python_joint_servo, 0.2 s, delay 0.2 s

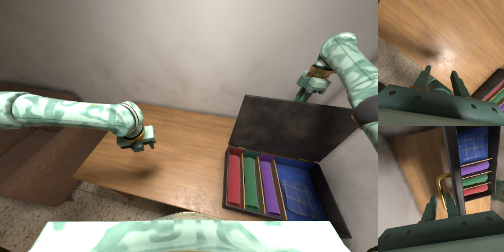R joints 81 38 -53 33 109 -132 -38, 547 -488 367, -11 2 -99, -97 23 11, 22. L joints 92 45 -107 129 97 -95 -50, 363 176 293, 18 6 -98, 24 -97 -1, 49. Torso joints 478. Base. Head 0 50. Camera 105 0 731, 64 0 -77, 0 -100 0
right.servo_j([1.417, 0.667, -0.930, 0.577, 1.897, -2.311, -0.669])
right.gripper.move(0.022)
left.servo_j([1.597, 0.779, -1.864, 2.248, 1.688, -1.662, -0.871])
left.gripper.move(0.049)
torso.move(0.478)
base.move(0.000, 0.000, 0.000)
head.move(-0.001, 0.872)

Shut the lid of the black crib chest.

right.servo_j([1.387, 0.681, -0.926, 0.607, 1.893, -2.291, -0.669])
head.move(-0.004, 0.872)
